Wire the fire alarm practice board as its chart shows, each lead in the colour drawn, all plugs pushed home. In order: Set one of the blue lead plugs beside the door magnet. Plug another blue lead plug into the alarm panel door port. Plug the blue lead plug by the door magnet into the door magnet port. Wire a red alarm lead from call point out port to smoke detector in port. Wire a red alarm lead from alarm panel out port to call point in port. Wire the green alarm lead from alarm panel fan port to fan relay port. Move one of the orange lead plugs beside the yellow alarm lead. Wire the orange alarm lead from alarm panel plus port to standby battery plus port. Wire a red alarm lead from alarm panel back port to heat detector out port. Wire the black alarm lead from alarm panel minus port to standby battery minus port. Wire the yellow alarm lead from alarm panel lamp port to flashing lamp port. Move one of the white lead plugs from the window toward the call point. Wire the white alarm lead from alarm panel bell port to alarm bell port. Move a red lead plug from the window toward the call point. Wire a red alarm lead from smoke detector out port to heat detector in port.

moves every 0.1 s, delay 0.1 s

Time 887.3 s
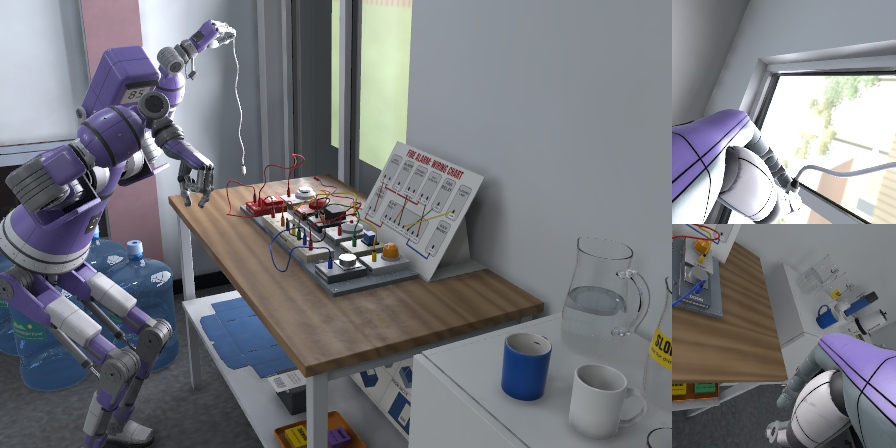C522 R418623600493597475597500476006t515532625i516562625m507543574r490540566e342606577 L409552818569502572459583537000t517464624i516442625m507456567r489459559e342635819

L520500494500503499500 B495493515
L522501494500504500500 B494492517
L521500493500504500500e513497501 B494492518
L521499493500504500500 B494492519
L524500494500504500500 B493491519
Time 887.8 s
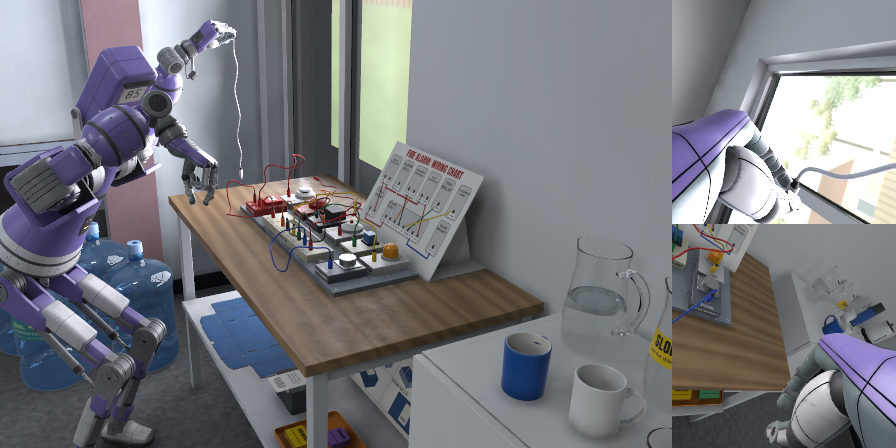C522 R420623604495597475598500482006t515532625i516562625m507543574r490540566e346606576 L409552818569502572460584537000t516463625i516441625m507456567r489459559e335633818

R500500500 L526500493500504500500 B493491520
L525500492500504500500 B493491521
L526500492500504500500 B493490522
L528501492501504500500 B492490522
L527499492501504500500 B492490522
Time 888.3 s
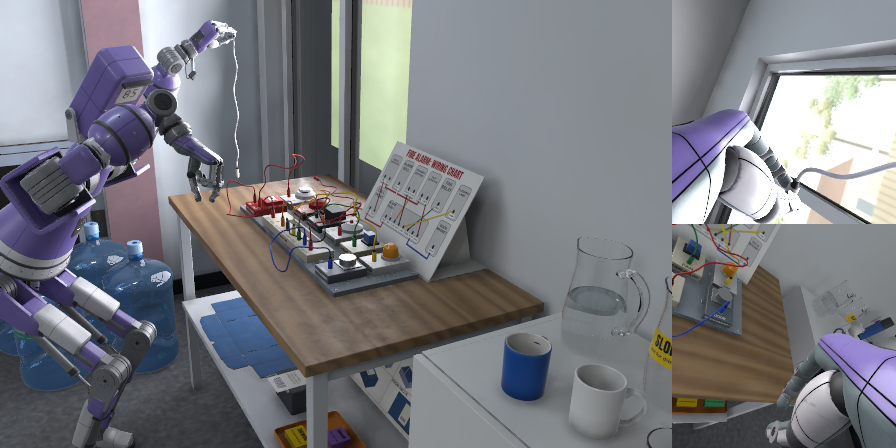C522 R423623609497597475599500489006t515532625i516562625m507543574r490540566e350606575 L409552818569502572459584536000t515463625i516441625m507456567r489459559e328630817

L527500492500505500500 B492490523
L530501492500505500500 B492489524
L529500491500505499500 B492489524
L531500490500505500500 B492488525
L530499491500505500500 B492489525
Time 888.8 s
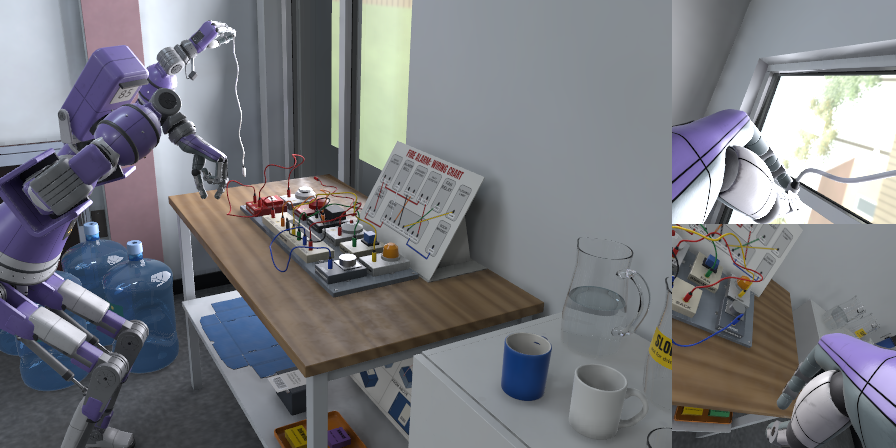C522 R425623615499597475600500498006t515532625i516562625m507543574r490540566e356606575 L409552818569502572459584537000t515463625i516441625m507456567r489459559e321627814

L531500491500505500500 B492489525
L531500492500505500500 B491489525
L531500491500505500500 B491488526
L530499490500505499500 B491488526
L531500490500505499500 B492488525
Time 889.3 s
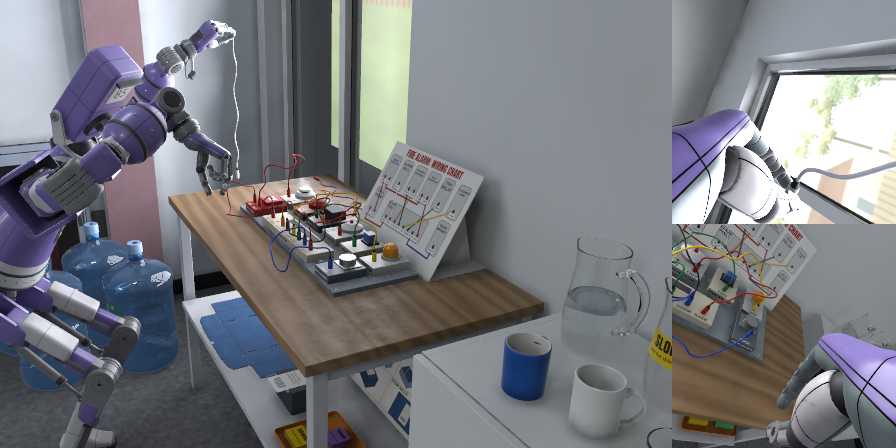C522 R426623621501597475600500507006t515532625i516562625m507543574r490540566e361606575 L408552819569502573459584536000t515463625i516441625m507456567r489459559e316624810

L532501491500505500500 B492489525
L531500492500505500500e520495497 B491489525
L530500492500505500500e519493497 B491489525
L529499491501505500500 B492489525
L531500490501505500500 B492489525
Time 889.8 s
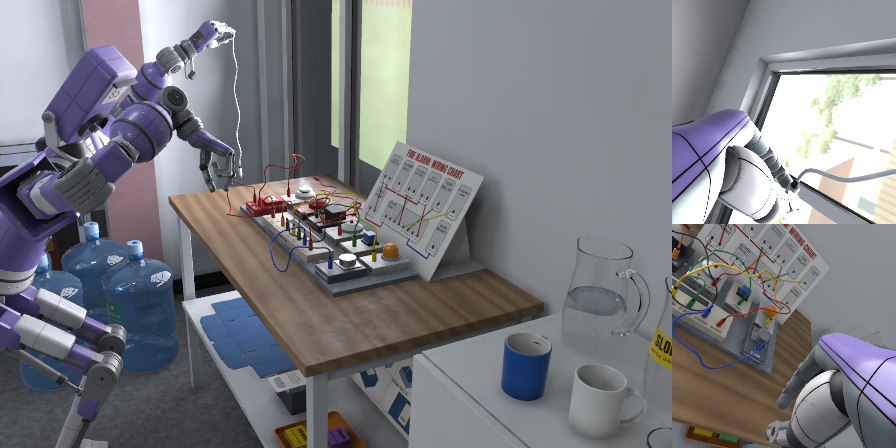C522 R427623627504597475599500517006t515532625i516562625m507543574r490540566e367606575 L408552819569502573459584536000t515463625i516441625m507456567r489459559e312622805

L531501491500505500500 B492489524
L528500492500505500500 B492489524
L528500492500505500500 B492489524
L528500492500504500500 B492489523
L528500492500504500500 B492490522
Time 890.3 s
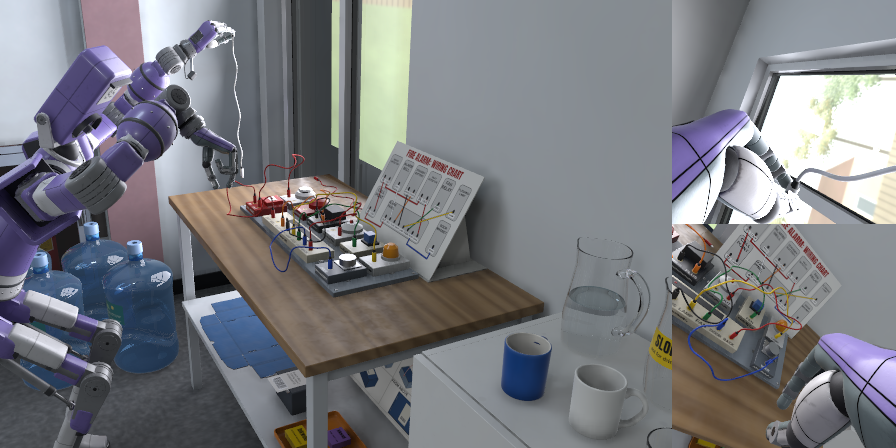C522 R428623633506597475597500526006t515532625i516562625m507543574r490540566e373606576 L408552818569502573459583537000t515463625i516441625m507456567r489459559e308620799

L527500492500505499500 B492490522
L526500492500505499500 B492490522
L526500493500504500500 B493491521
L525499493500504500500 B494491520
L524500494500504500500 B494491519
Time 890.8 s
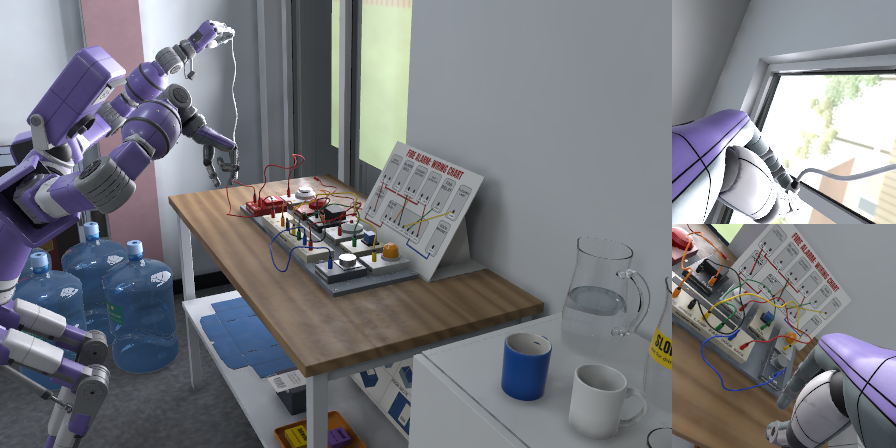C522 R428623638508597476595500533006t515532625i516562625m507543574r490540566e377606578 L408552818569502573459584537000t515463625i516441625m507456567r489459559e307618792

L522500493500503500500 B494492518
L520500493500503500500 B494493518
L520500495500503500500 B494493517
L519500496500503500500 B494493516
L518499494500503500500 B495493514
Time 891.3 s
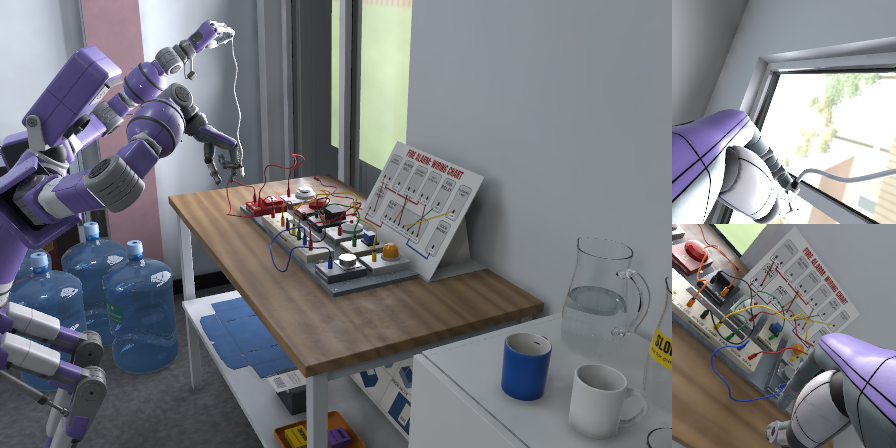C522 R428623644510597476592500540006t515532625i516562625m507543574r490540566e382606579 L407552819568502573459583536000t515463625i516441625m507456567r489459559e306616786

L517500495500503500500 B495493514
L516501496500503500500 B496494513
L515501496500502500500 B496495512
L513500497500502500500 B496495511
L512500497500502500500 B496496510
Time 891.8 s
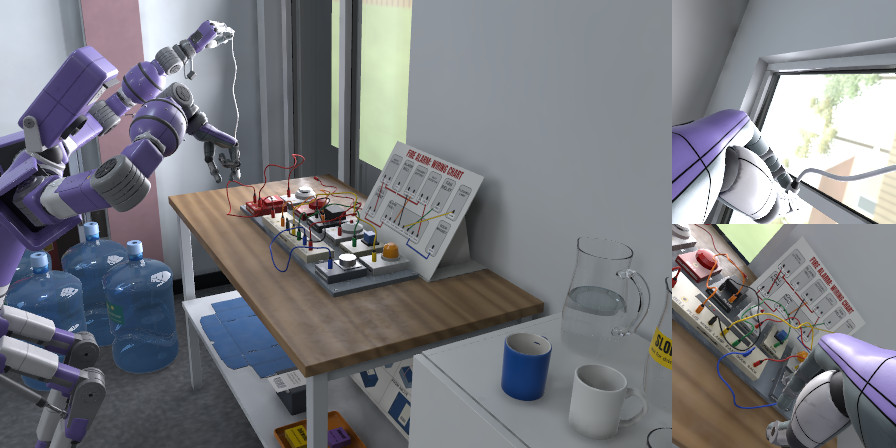C522 R427623647511597477590500544006t515532625i516562625m507543574r490540566e384606580 L408552819568502573459583536000t515463625i516441625m507456567r489459559e306615780

L510499497 B497496508
L509500498500501500500 B498497507
L507500498500501500500 B498497506
L506500498 B498498505
L504500499500501500500 B498498504
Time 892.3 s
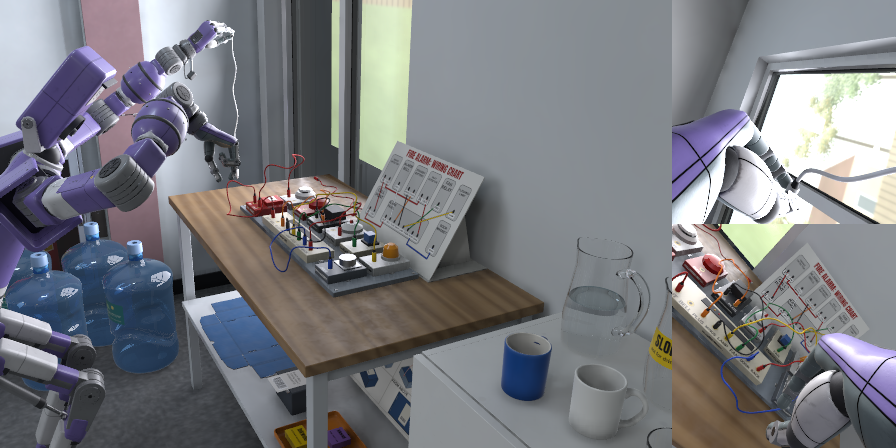C522 R427623649511597477589500547006t515532625i516562625m507543574r490540566e386606581 L407552819568502573458583536000t515463625i516441625m507456567r489459559e305613777

L503500499 B499499503
hold
hold
hold
hold
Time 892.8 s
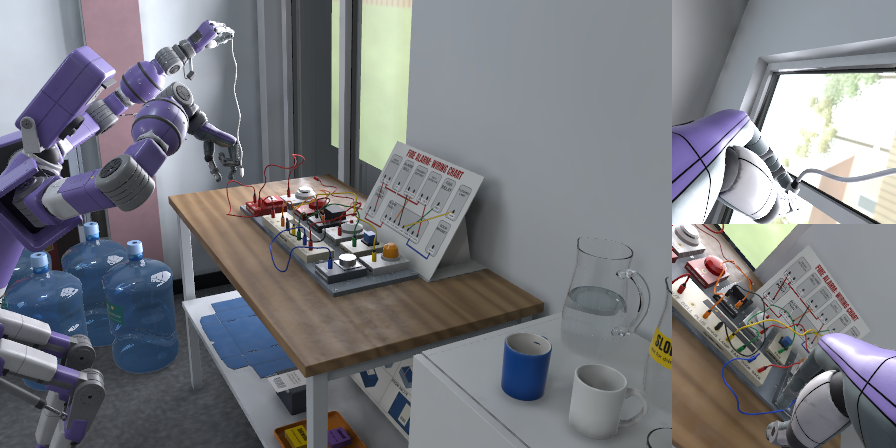C522 R427623650512597477588500547006t515532625i516562625m507543574r490540566e386606581 L407552819568502573458583536000t515463625i516441625m507456567r489459559e305613776

hold
hold
hold
hold
hold
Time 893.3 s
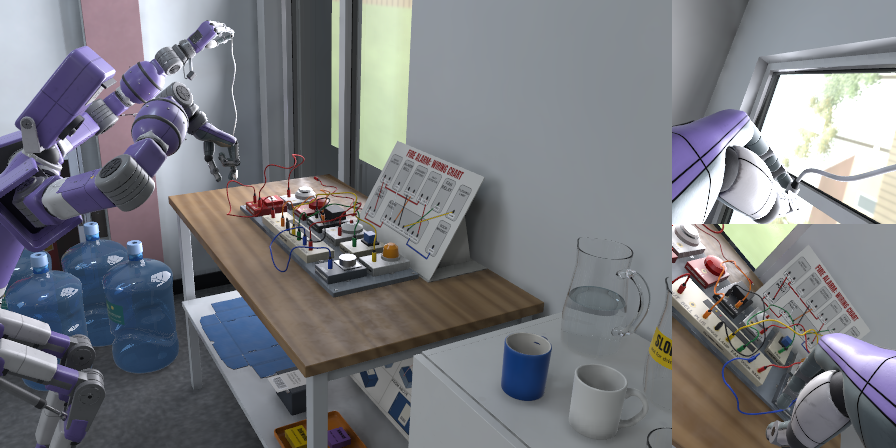C522 R427623650512597477588500547006t515532625i516562625m507543574r490540566e386606581 L407552819568502573458583536000t515463625i516441625m507456567r489459559e305613776

hold
hold
hold
L501500495
L503500489500501500500
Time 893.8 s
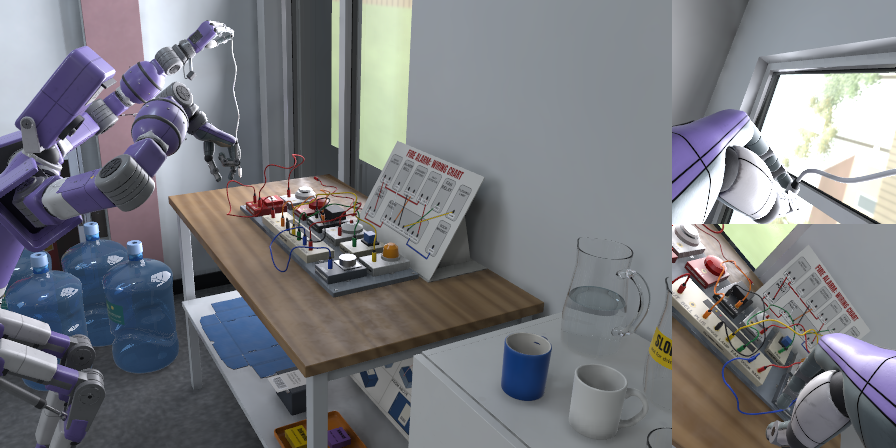C522 R427623650512597477588500547006t515532625i516562625m507543574r490540566e386606581 L407552819568502573458583536000t515463625i516441625m507456567r489459559e305613776

L507500480500502500500
L510500472500503500500
L512500464500504500500
L513499459500504500500
L514500458500504500500
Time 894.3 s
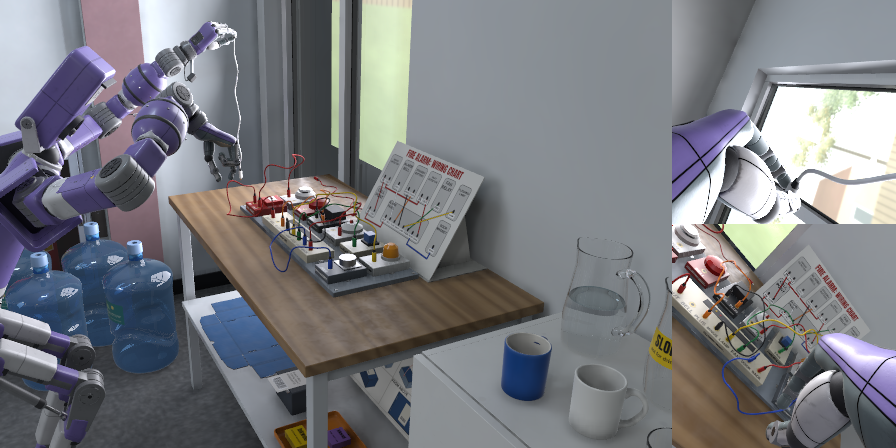C522 R427623650512597477588500547006t515532625i516562625m507543574r490540566e386606581 L412552804572502570460583538000t515463625i516441625m507456567r489459559e308615776

L514500457500504500500
L514500457500504500500
L513499458500504500500t500494498i501504499e514500493
L514500457500505500500e514500491
L514500456500505500500e516499490
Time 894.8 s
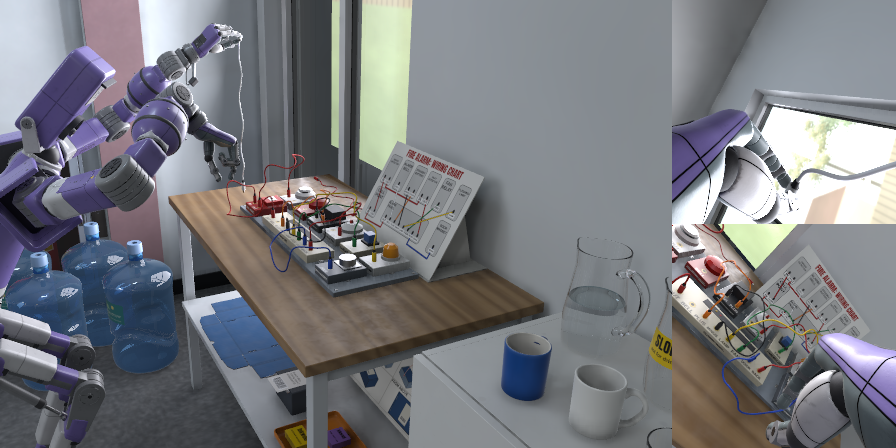C522 R427623650512597477588500547006t515532625i516562625m507543574r490540566e386606581 L419552781577502564463583541000t515463624i516441626m507456567r489459559e315617772

L515501457500504500500e517498489
L514500458500504500500e518498487
L514500457500505500500e518500487
L514499456500505500500e520499484
L515501457500504500500e520498483
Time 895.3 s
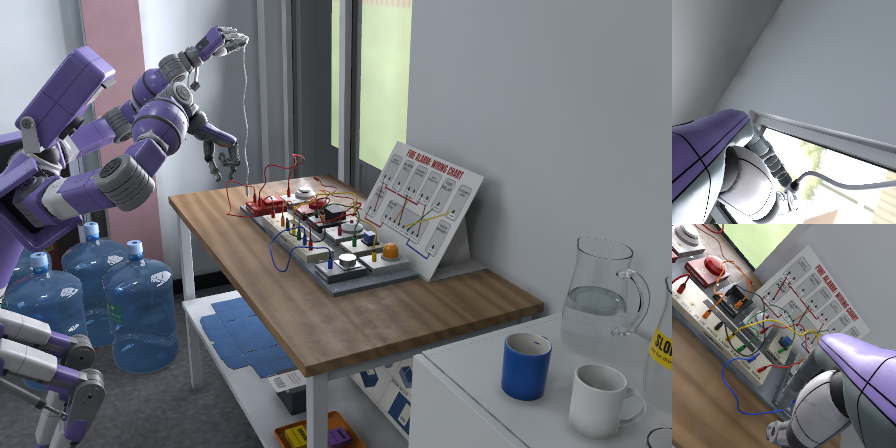C522 R427623649512597477588501547006t515532625i516562625m507543574r490540566e386606581 L427552757582502557467583544000t514463624i516441626m507456567r489459559e325617766

L513499457500504499500
L513500457500504500500
L514500456500504500500t502495498
L515499457500504500500
L514500457500505500500
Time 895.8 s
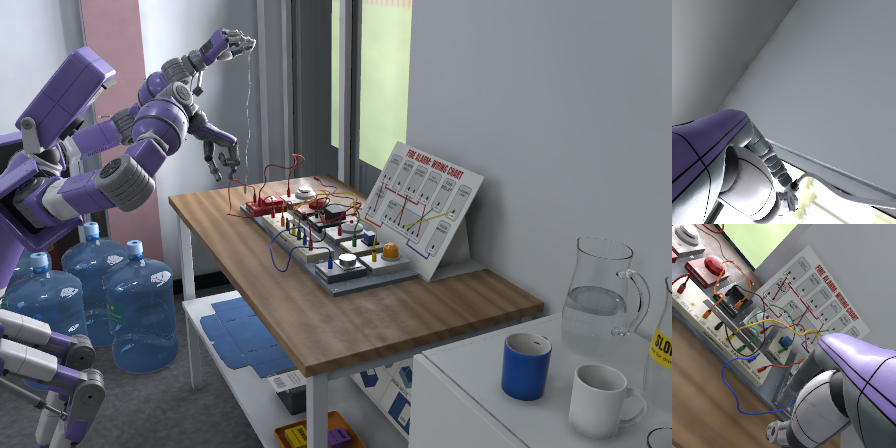C522 R427623650512597477588500547006t515532625i516562625m507543574r490540566e386607582 L435552734586502551470584546000t514463624i516441626m507456567r489459559e336616756

L513500457500505500500e516495477
L514500457500505500500e516495475
L514499456500504500500e514495473
L514501457500504500500e514495473
L514500457500504500500
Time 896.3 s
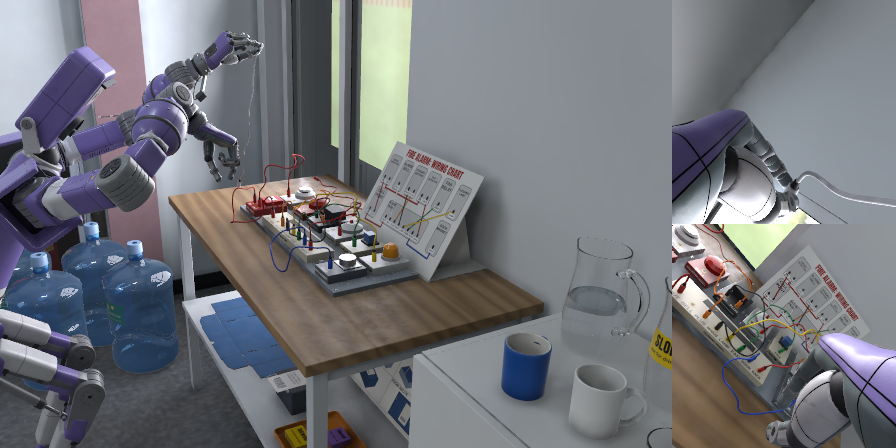C522 R427623649511597477588501547006t515532625i516562625m507543574r490540566e386607581 L443552710590502544474584548000t515463624i516441626m507456567r489459559e345614742

L513498457500505499500e510491471
L514505459500505500500t503494499i500505499e507489475
L511505465500504500500e503487481
L505509474500503499500t503493498i501506498m500500499r500499499e500489491
L503521487500502500500t501495498i500505498e500503502
